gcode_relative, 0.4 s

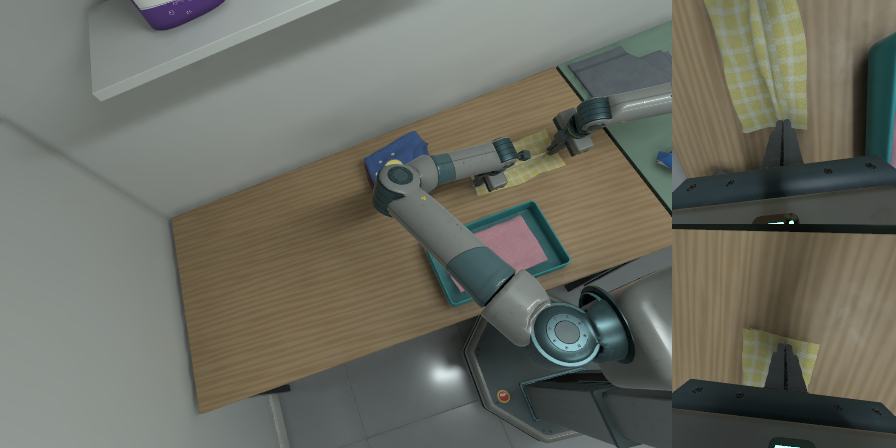R 623 -142 22, 21 1 -98, -98 -6 -21, 2. L 591 119 24, 21 1 -98, -98 -6 -21, 2. Base. Camera 74 494 1207, 40 9 -91, -24 -95 -20

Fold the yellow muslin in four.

T1 G91 G1 X31.4 Y1.6 Z47.1 A-0.2 B3.9 C0.0 S0.0
T2 G91 G1 X34.9 Y3.1 Z47.8 A-0.3 B4.0 C-0.1 S0.0
